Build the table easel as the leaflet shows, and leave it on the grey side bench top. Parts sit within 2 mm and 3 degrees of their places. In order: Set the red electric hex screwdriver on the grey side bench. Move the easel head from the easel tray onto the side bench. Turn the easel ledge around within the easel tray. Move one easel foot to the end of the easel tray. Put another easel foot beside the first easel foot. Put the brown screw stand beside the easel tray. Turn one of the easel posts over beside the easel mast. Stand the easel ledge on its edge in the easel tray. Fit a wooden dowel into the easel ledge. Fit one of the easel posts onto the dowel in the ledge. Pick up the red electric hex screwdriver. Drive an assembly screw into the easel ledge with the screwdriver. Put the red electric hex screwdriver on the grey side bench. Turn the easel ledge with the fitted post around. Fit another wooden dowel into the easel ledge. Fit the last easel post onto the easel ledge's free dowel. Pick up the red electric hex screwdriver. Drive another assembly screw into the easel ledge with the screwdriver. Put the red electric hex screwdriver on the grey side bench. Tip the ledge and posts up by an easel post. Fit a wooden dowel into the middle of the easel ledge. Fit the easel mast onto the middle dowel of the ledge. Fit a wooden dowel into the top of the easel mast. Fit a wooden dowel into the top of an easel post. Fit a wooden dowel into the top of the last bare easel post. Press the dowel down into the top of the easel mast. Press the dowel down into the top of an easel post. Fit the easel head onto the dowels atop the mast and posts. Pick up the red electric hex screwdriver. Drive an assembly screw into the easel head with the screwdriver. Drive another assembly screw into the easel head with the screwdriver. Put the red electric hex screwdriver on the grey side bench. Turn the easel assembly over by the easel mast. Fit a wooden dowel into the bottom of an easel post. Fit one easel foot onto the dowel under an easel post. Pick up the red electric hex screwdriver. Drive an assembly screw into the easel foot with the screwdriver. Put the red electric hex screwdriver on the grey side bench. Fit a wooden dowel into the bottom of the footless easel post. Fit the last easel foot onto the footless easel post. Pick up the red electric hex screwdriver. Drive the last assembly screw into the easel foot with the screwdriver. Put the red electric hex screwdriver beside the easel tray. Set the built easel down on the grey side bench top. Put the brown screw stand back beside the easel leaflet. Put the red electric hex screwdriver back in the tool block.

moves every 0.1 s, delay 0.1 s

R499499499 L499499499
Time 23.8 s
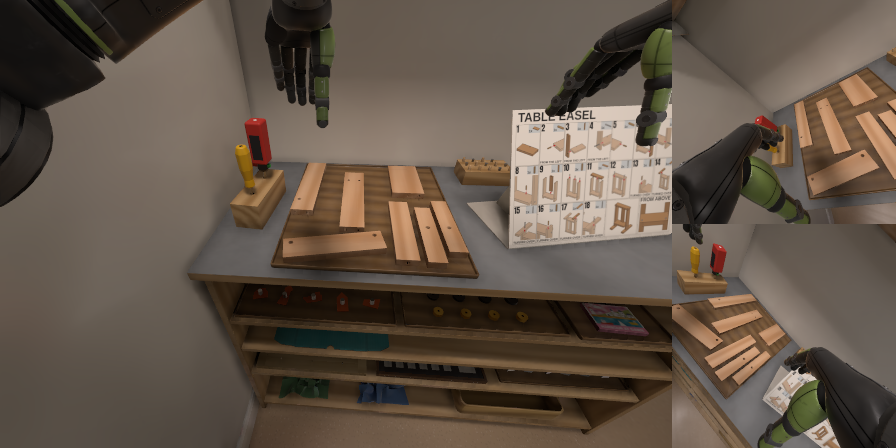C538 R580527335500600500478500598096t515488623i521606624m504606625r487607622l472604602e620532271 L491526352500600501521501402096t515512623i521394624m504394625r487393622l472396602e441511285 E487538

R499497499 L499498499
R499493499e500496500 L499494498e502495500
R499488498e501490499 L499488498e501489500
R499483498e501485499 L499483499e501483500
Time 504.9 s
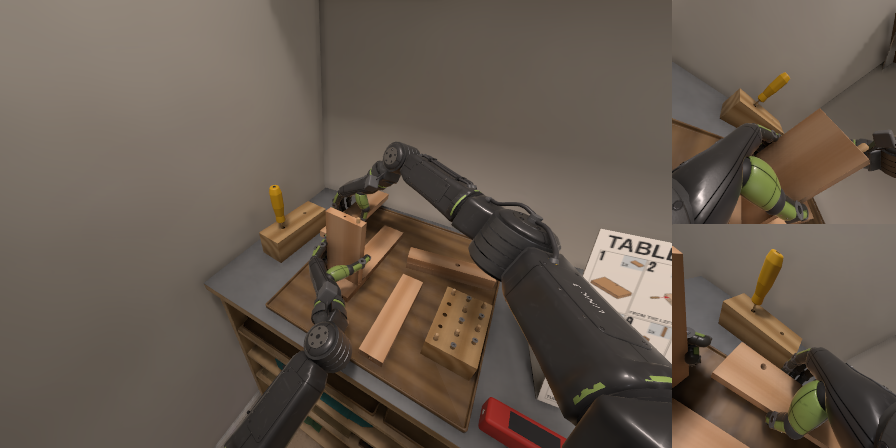C538 R507610399493600496416497555053t516513625i522581625m504581625r488581622l473575609e561566321 L505605361562498578578501438086t515505624i521396625m504412627r488407623l472404607e450629252 E487538

R499494500
hold
hold
Lr501508500l499505502
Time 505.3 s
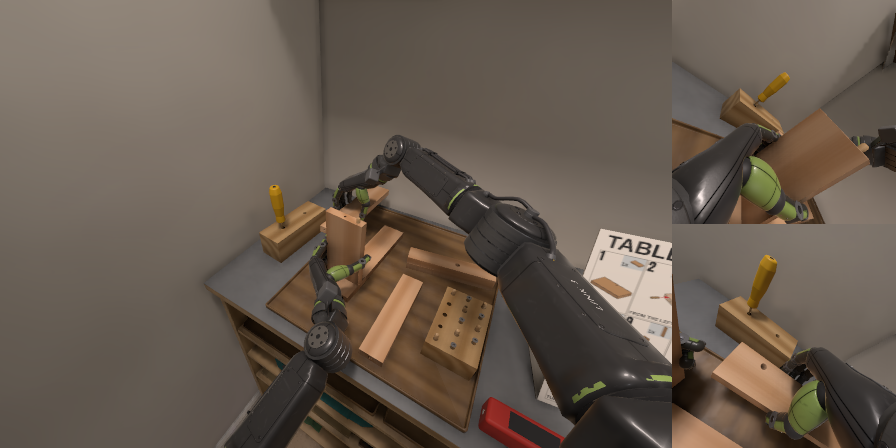C538 R507608399493600496416497554053t516513625i522581625m504581625r488581622l472575609e560565321 L505605361562498578578501438086t515505624i521396625m504412627r488407623l472404607e450629252 E487538

hold
hold
R500496499t502552479
R500493499e499493500 L499500499e501496500
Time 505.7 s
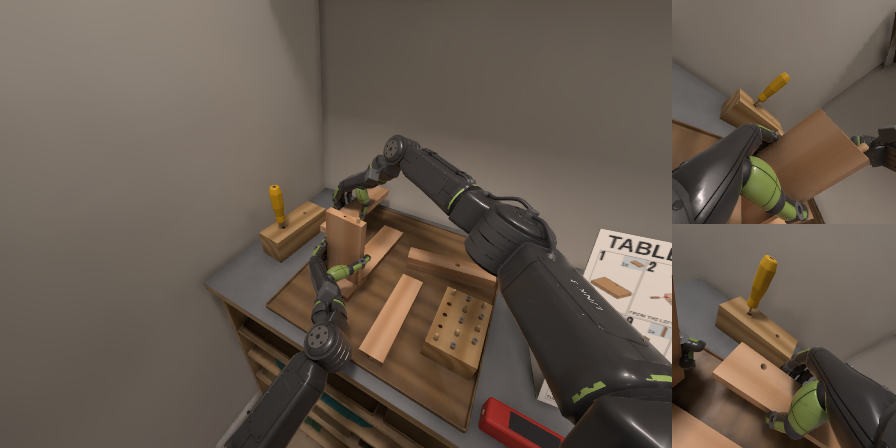C538 R508608399493600496416497555053t516513625i522581625m504581625r488581622l472575609e560565321 L505605361562498578578501438086t515505624i521397625m504412627r488407623l471404607e450629252 E487538

R499490498e499489500 Le501492498
R499487498e499487500 Le501489497
R499485498e498486500 Le501487497
R499482499e498484500 Le501485497
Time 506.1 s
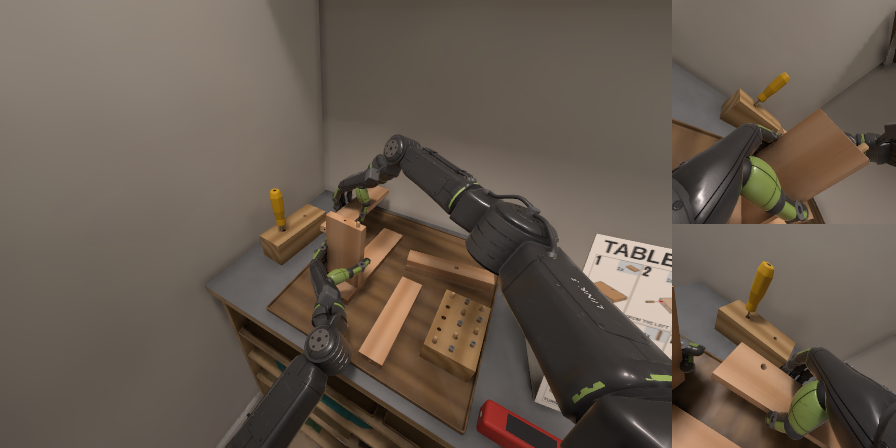C538 R507608399493600496416497554053t516513624i522581625m504581625r488581622l472575609e561564321 L505609361562498578578501438086t515505624i521397625m504412627r488407623l471404607e450629250 E487538

R499480499e498482500 Le501483497
R499479498e498480500 Le500481498
R500478498e499479500 Le500480498
R500478498e499479500 L500500498m500513498l501504502e501480499
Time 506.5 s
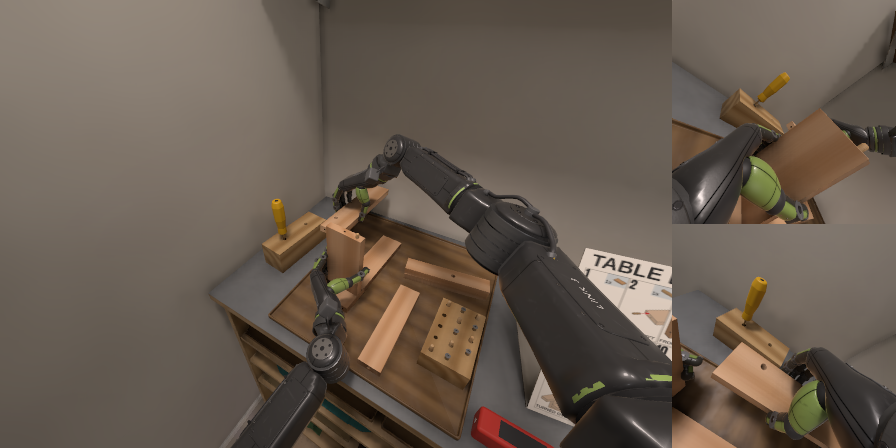C538 R507608399493600496416497554053t516513624i522581625m504581625r488581622l472575609e561564321 L505617361562498578578501438086t515505624i521397625m504412627r488407623l471404607e450629249 E487538

R499478499e498480500 Le500480500
R499478499e497480500 Ll501506502e500480501
R499480498l501499500e498481500 Lt498447497l500507503e501481501
R500482498e498483500 L500499498e501483502
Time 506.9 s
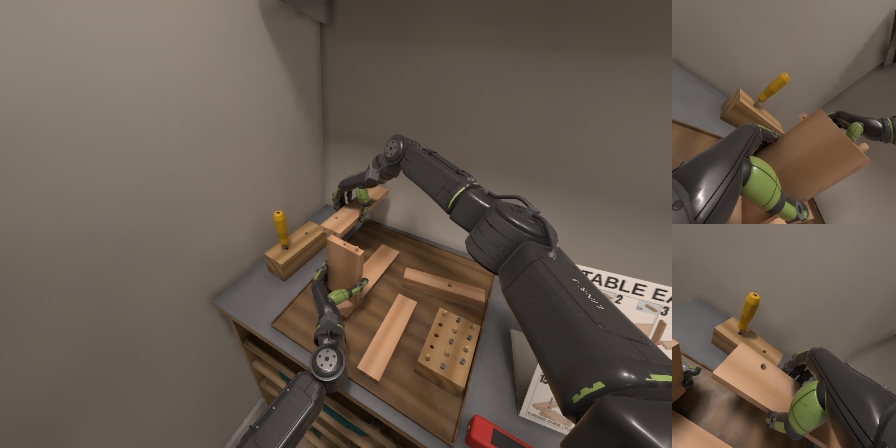C538 R508608399493600496416497554053t516513624i522581625m504581625r488581622l472575609e561564321 L505626361562498579579501438086t516506624i521397625m504412627r488407623l472404607e450629249 E487538

R500484498e498486500 Le500485502
R499486498e498488500 Le500488502
R499489498e497491500 Le501491502
R500492498 L500498498
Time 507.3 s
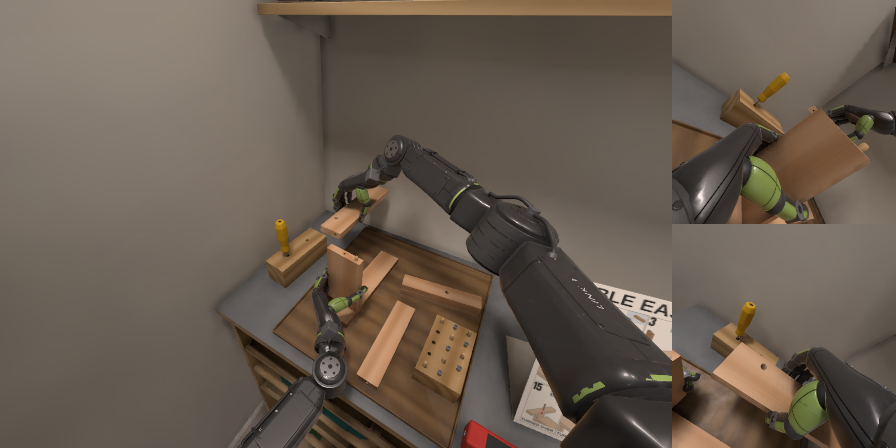C538 R508608399493600496416497555053t516513624i522581625m504581625r488582622l473575609e561564321 L505632361562498579579501438086t516505624i521397625m504412627r488407623l472404607e449630249 E487538

hold
hold
hold
R499497498
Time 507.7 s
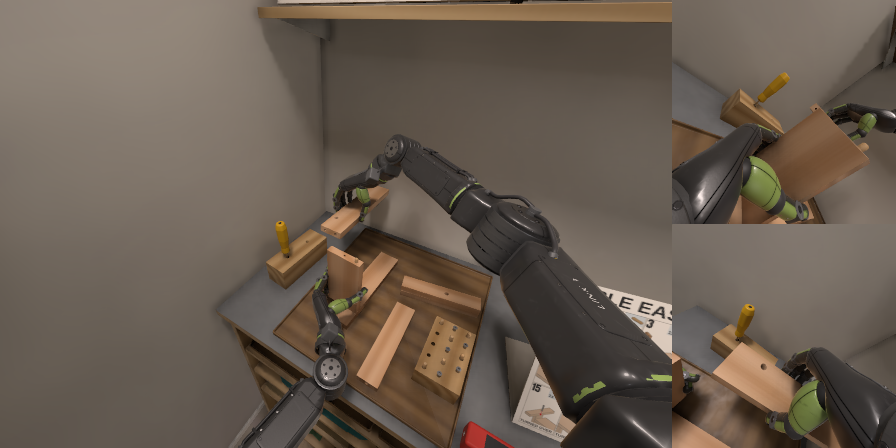C538 R508608399493600496416497555053t516513624i522581625m504581625r488582622l473575609e561565320 L505632361562498579579501438086t516505624i521397625m504412627r488407623l471404607e449630249 E487538

hold
hold
hold
hold
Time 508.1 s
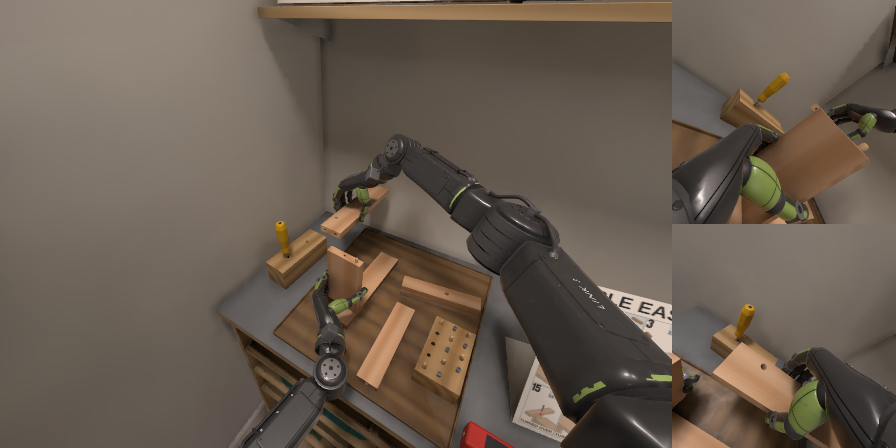C538 R508608399493600496416497555053t516513624i522581625m504581625r488582622l473575609e561565320 L505632361562498579579501438086t516505624i521397625m504412627r488407623l471404607e450630249 E487538

hold
hold
hold
hold
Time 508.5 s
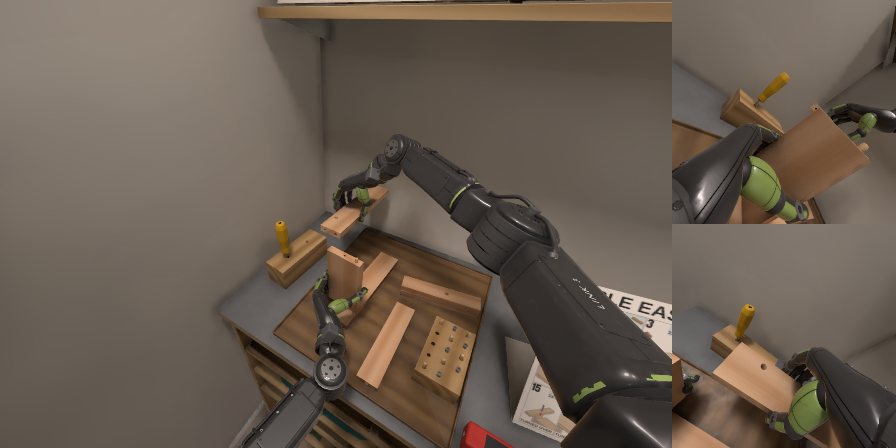C538 R508608399493600496416497555053t516513624i522581625m504581625r488582622l473575609e561565320 L505632361562498579579501438086t516505624i521397625m504412627r488407623l471404607e450630249 E487538

hold
L499499499
hold
hold
